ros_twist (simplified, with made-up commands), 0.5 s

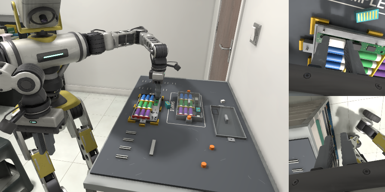R 400 -179 120, 0 0 -100, -77 -64 0, 15. L 299 396 60, 0 1 -100, 57 -82 -1, 27. Base. Camera 903 -313 516, -62 64 -45, 71 71 1

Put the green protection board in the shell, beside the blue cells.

right_twist: {linear: {x: 0.000, y: 0.000, z: 0.000}, angular: {x: 0.00, y: 0.00, z: 0.00}}
right_gripper: {position: 0.015}
left_twist: {linear: {x: 0.002, y: 0.002, z: -0.029}, angular: {x: -0.04, y: 0.01, z: 0.02}}
left_gripper: {position: 0.022}
cmd_vel: {linear: {x: 0.000, y: 0.000}, angular: {z: 0.000}}
